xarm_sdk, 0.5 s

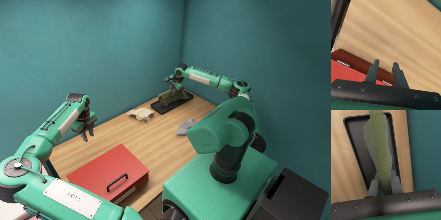R 732 -485 110, 33 0 -94, 94 -3 33, 20. L 663 165 153, 1 -1 -100, 35 -94 1, 31. Base. Camera -63 374 841, 56 -56 -61, -69 -72 3
right.set_servo_cartesian([731.5, -485.2, 110.1, 160.6, -0.9, 88.3])
right.set_gripper_position(156)
left.set_servo_cartesian([663.3, 165.2, 153.2, 179.4, -0.2, 20.3])
left.set_gripper_position(239)
base.move(0.0, 0.0, 0.0)

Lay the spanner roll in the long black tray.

right.set_servo_cartesian([778.4, -517.1, 102.6, 158.4, -0.2, 89.5])
right.set_gripper_position(112)
left.set_servo_cartesian([663.1, 165.3, 153.2, 179.4, -0.1, 20.3])
